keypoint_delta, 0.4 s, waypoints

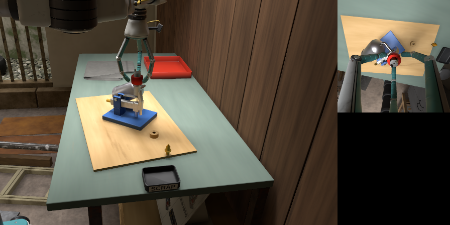R -92 370 970, 0 100 0, -6 0 -100, 50, tips 0 -32 199, 27 16 199, -27 16 199. Camera 562, 3 46 89, 100 -5 0

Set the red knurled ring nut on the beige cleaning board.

R500500500556500457444500543t500501499i499500500m500500500
